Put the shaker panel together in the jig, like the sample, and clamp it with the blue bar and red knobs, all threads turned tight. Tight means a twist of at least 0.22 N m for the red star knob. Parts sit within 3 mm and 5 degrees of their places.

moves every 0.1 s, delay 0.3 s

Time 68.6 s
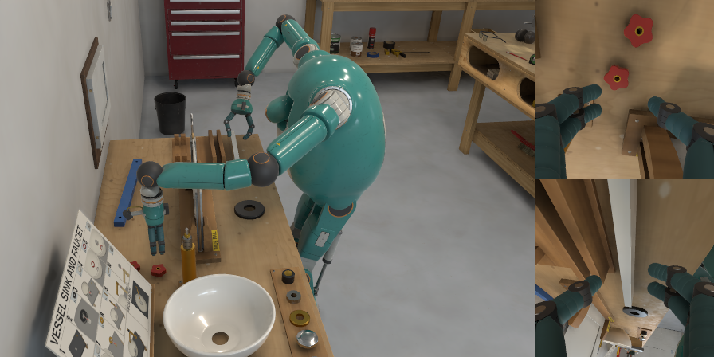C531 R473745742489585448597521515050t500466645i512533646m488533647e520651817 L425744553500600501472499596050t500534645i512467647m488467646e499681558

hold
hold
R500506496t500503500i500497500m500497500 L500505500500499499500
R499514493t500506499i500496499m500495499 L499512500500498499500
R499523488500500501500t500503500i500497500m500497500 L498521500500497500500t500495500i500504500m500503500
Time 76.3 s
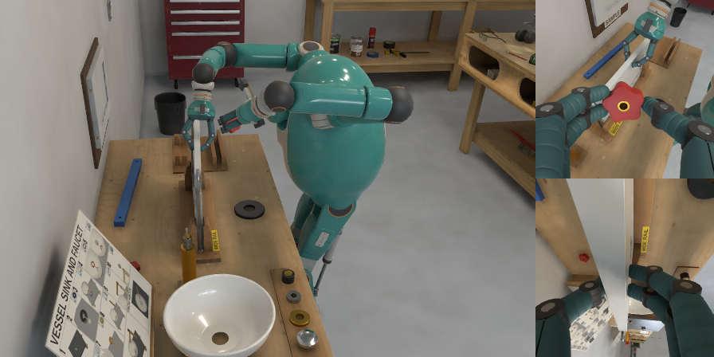C531 R449700626498586450598513518013t500479644i512510646m488508645e460657729 L480653574451560563579500562034t500526645i512476646m488474646e581628554

R498504501
R500507501
R500509501
R500508501
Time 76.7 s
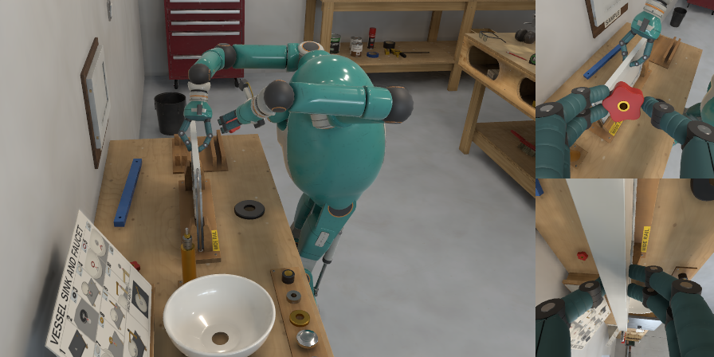C531 R447701626500586449597513521013t500479644i512510646m488508645e460658729 L480653574451560563579500562034t500526645i512476646m488474646e581628554

R500505500
hold
hold
R500502500
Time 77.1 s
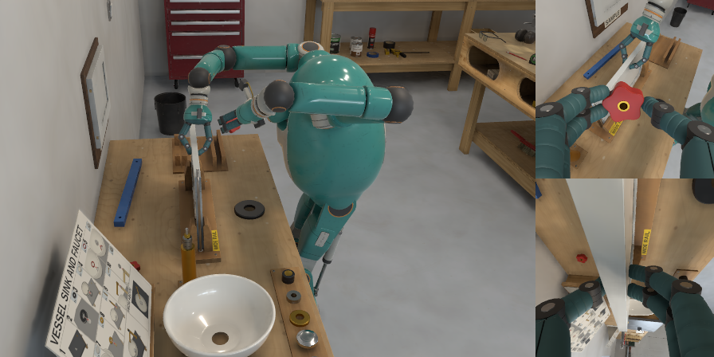C531 R447704626500586449597513521013t500479644i512510646m488508645e460660729 L480653575451560563579500562034t500526645i512476646m488474646e581628554

hold
R500500500
Rt500522491m500476487
hold
hold
R500499500
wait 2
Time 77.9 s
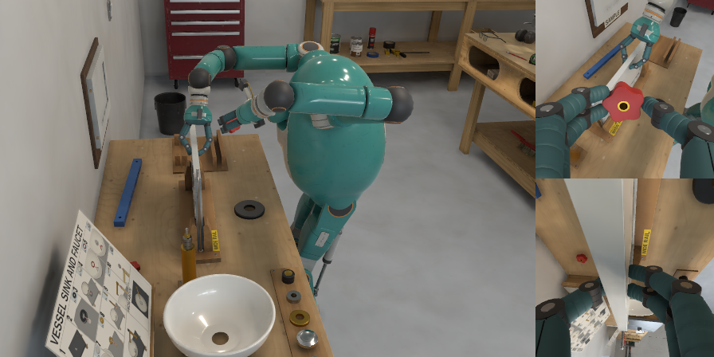C531 R447704626500586449597513521013t500478644i512510646m488507645e460660729 L480653575451560563579500562034t500526645i512476646m488474646e581628554

hold
Ri500483492m500477487
R500500500t500511497i500492497m500489495
Rt500499500i500500501m500500501
Rt500499500i500502500m500502500
Rt500498500i500503500m500503500
Rt500497500i500504499m500503499
Rt500492500i500512500m500513500
Ri500512500m500515500
Rt500497501i500510501m500512501
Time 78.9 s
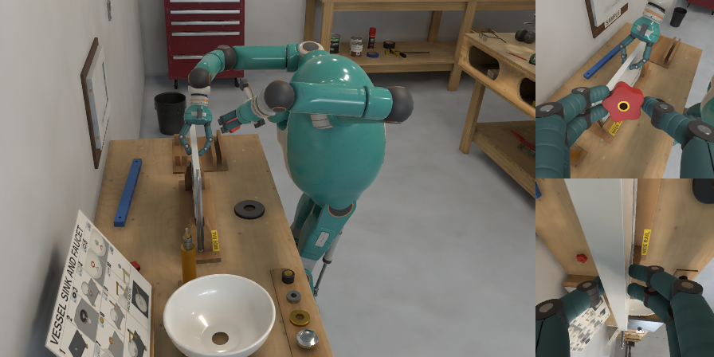C531 R447704626500586449597513521019t500475644i512513646m488510646e460660729 L480653575450560563579500562034t500526645i512476646m488474646e581628554

Rt500502501
Rt500501501i500505501m500506501
R500499500t500496500i500509500m500509500
R500496500t500495500
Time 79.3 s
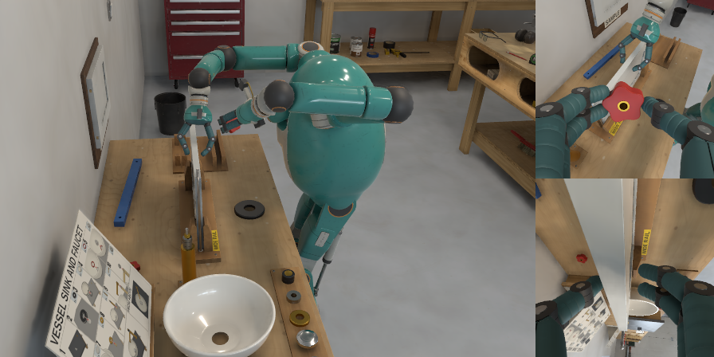C531 R447704626500586449597513521038t500469645i512524646m488524646e460660729 L480653575451560563579500562034t500526645i512476646m488474646e581628554

R500486501
R500474504
R500465505
R500460505
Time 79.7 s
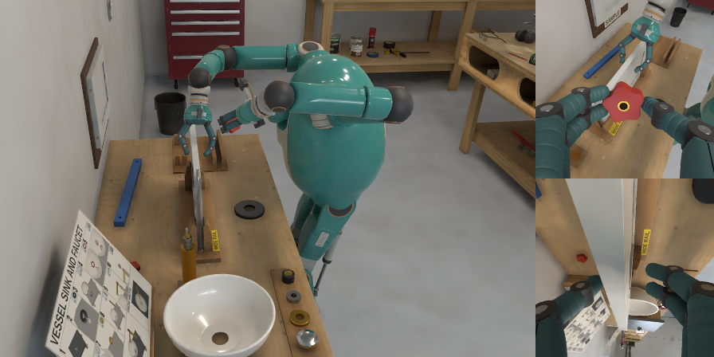C531 R447703626500586449597513521049t500466645i512533647m488532647e460658729 L480653575451560563579500562034t500526645i512476646m488474646e581628554

R500464504
R501474502
R501486500
hold
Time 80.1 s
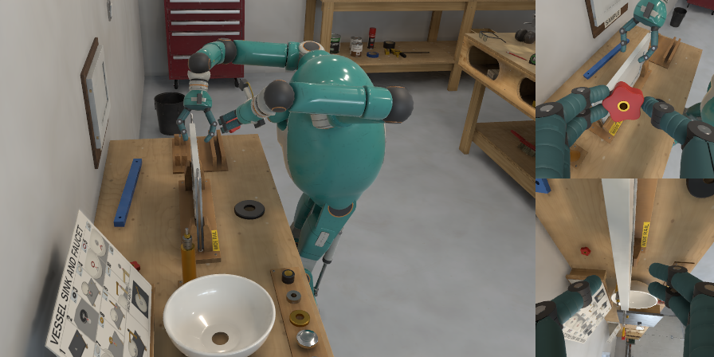C531 R447688628499586449597513521051t500466645i512534647m488533647e461650730 L480653575450560563579500562034t500526645i512476646m488474646e581628554

hold
hold
B502502502
B506508505
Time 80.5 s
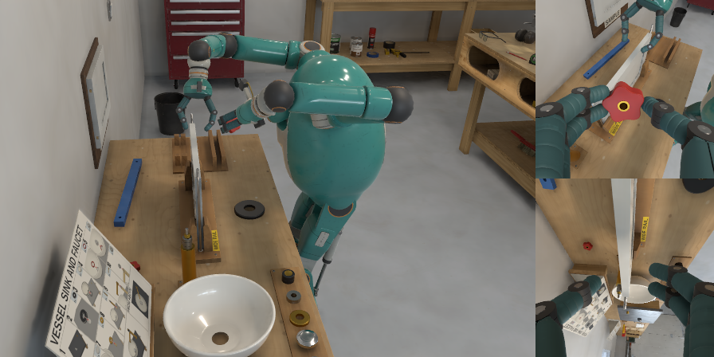C531 R447683628499586450597513521051t500466645i512534647m488534647e461648730 L480653575451560563579500562034t500526645i512476646m488474646e581628554

B512516510
B518523515
B523529520
B525532522
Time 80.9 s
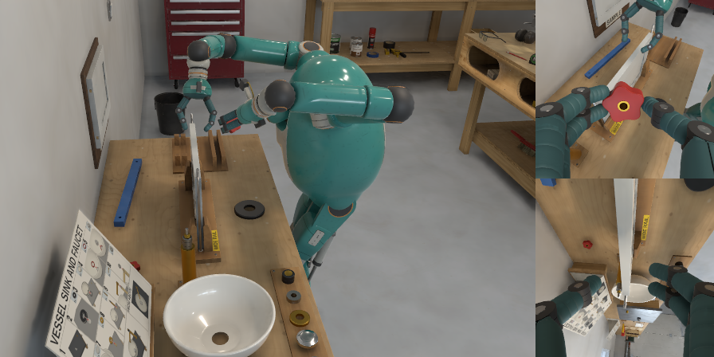C531 R446682624500586449597513522051t500466645i512534647m488534647e458648725 L480653571449560562578501563034t500526645i512476646m488474646e580628552

B526533522
B524531520
B521527518
B517522515
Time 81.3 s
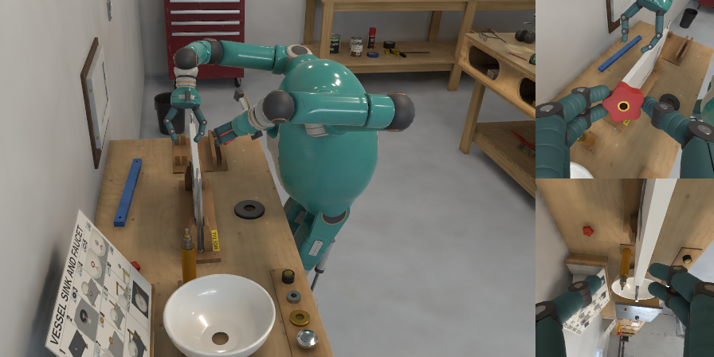C531 R440683603503586450595513528051t500466645i512534647m488534647e446648705 L477653552446560559574500568034t500526645i512476646m488474646e579628540

B512515510
B505507505
hold
hold
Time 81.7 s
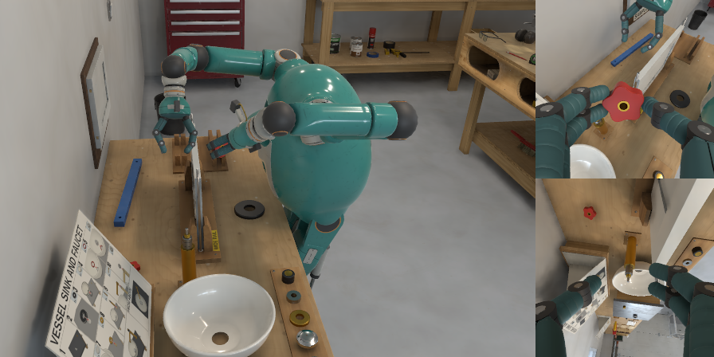C531 R436683587506586450594512532051t500466645i512534647m488534647e438648690 L475654538443560556571500571034t500526645i512476646m488474646e578628531

hold
hold
hold
hold
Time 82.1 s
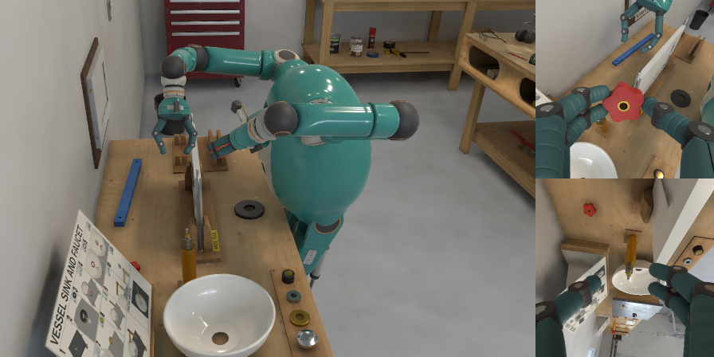C531 R437683588506586450594513532051t500466645i512534647m488534647e438648690 L476653539443560556570501571034t500526645i512476646m488474646e579628531

hold
R496497506t500497500i500502500m500503500
R490495512501501500500t500496500i500503500
R483498522503502500500m500503500
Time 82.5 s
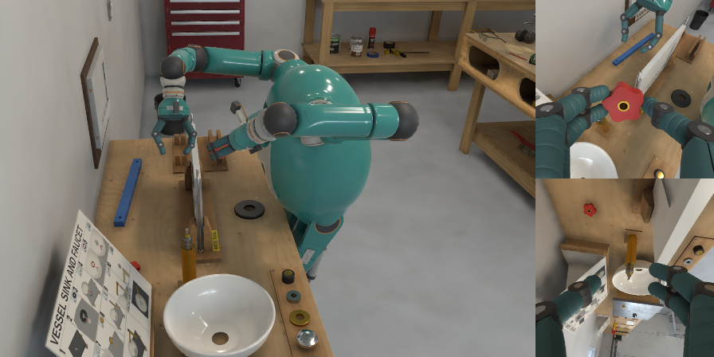C531 R437683587506586450594513532051t500466645i512534647m488534647e438648690 L476653538443560556570500571034t500526645i512476646m488474646e579628531

R478502529505502500500
R474511533506503500500
R473518534507503500500
R473523534508504499500
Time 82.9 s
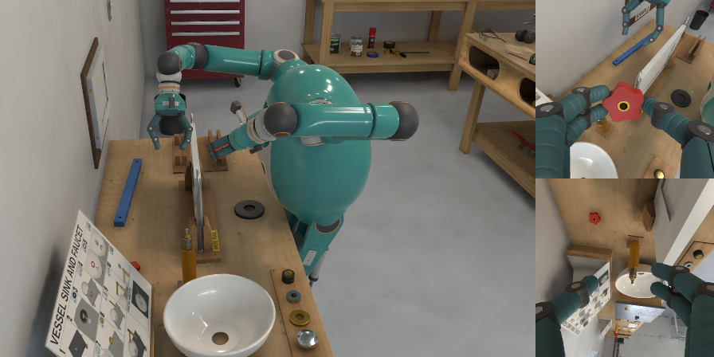C531 R430682596505588453594512531057t500462645i512536647m488536646e437647696 L476653538443560556570500571034t500526645i512476646m488474646e579628531

R473524534508504500500
R474526534508504500500
R474526532507503500500
R474527532508504500500
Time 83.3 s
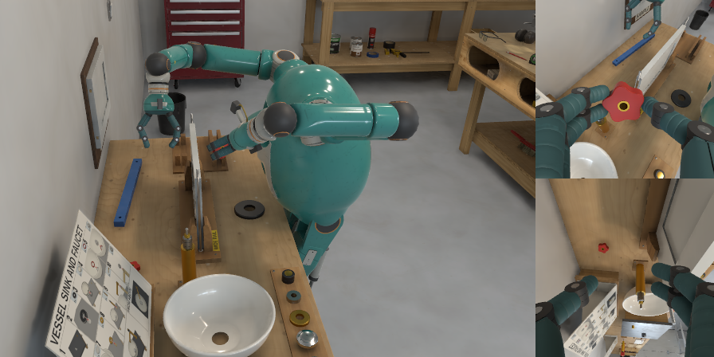C531 R419691611503593463596508527058t500462645i512536647m488537646e435650704 L476653538443560556570500571034t500526645i512476646m488474646e579628531

R475527532508504500500
R475527532507504500500
R475527532507504500500
R475528532508504500500
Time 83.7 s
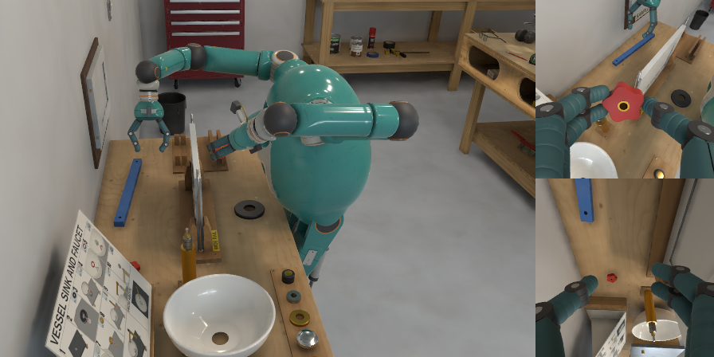C531 R408702625501596473597505522058t500462645i512536647m488537646e435654710 L476653538443560556570500571034t500526645i512476646m488474646e579628531

R475528531508503500500
R475529530508504500500
R476529530507504500500
R477530530507504500500
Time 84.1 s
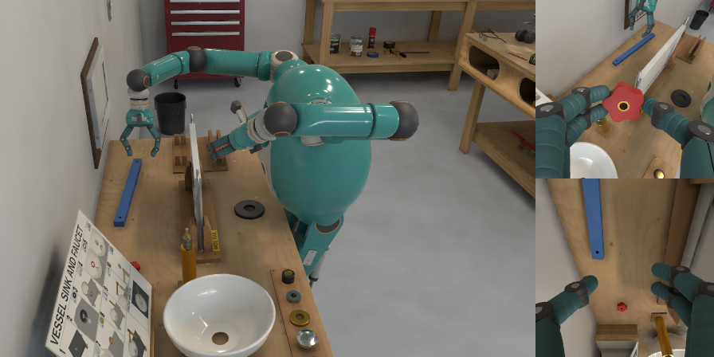C531 R397714639501599483598502517058t500462645i512537647m488537646e435658713 L476653538443560556570500571034t500526645i512476646m488474646e579628531

R477531530507503500500
R477533528507503500500
R478535527507503501500
R481536524505503501500
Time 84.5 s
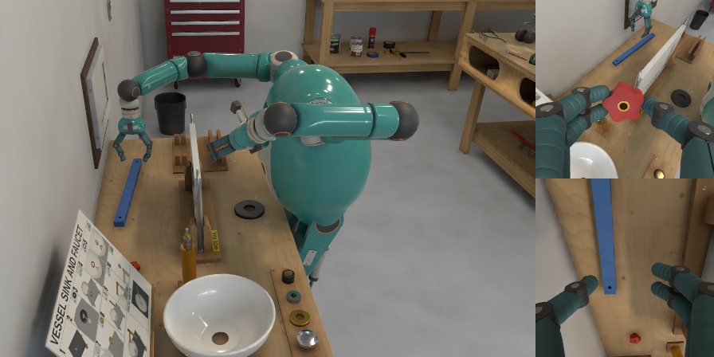C531 R387727652501600494599500512058t500462645i512537647m488537646e435663713 L476653538443560556570500571034t500526645i512476646m488474646e579628531

R485535519503502500500
R490529513
R494519507
R497509503500500501500
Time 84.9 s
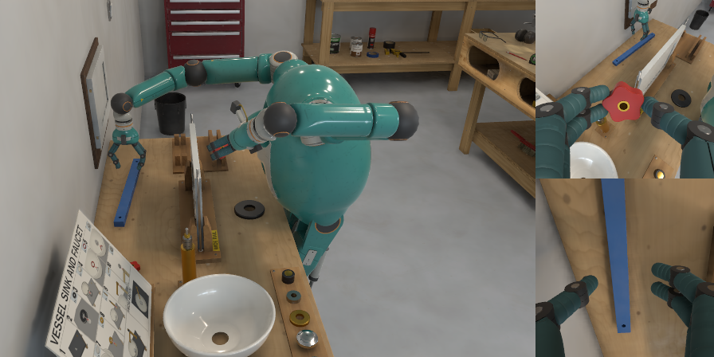C531 R379742663501600501600499508058t500462645i512537647m488537646e435671709 L476653538443560556570500571034t500526645i512476646m488474646e579628531

hold
hold
hold
R500506499t500503500i500498500m500498500
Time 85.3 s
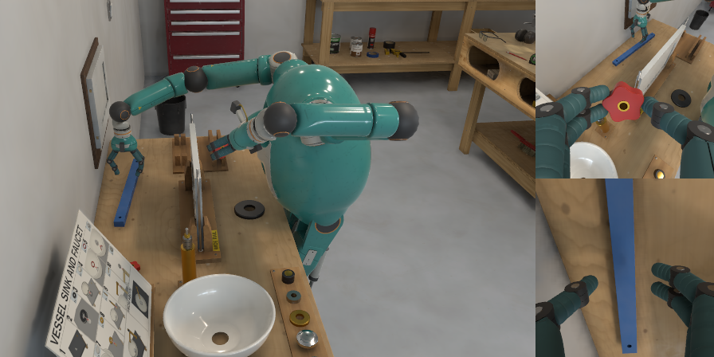C531 R377748665500600501600499508058t500462645i512537647m488537646e436673708 L476653538443560556570500571034t500526645i512476646m488474646e579628531

R500513498t500510499i500492499m500492499
R500523498t500502500i500498500m500499500
R499529498t500510498i500492499m500492499
R500530499t500502500i500497500m500497500
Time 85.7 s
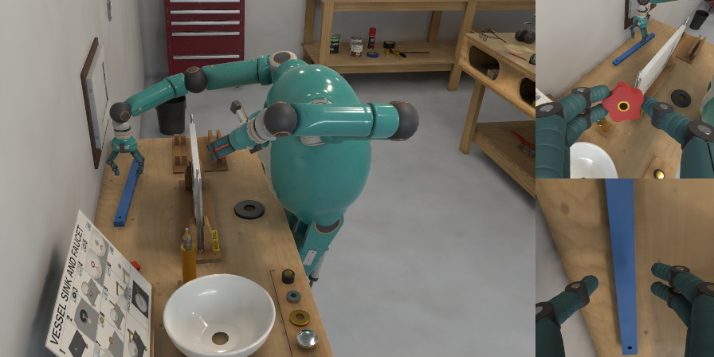C531 R377750664500600501600499508052t500465645i512534646m488534646e436675706 L476653538443560556570500571034t500526645i512476646m488474646e579628531

R500525500t500510501i500489501m500489501
R500516500t500502500i500498500m500498500
R500510500t500514496i500489497m500489497
Rt500499500i500495500m500495500
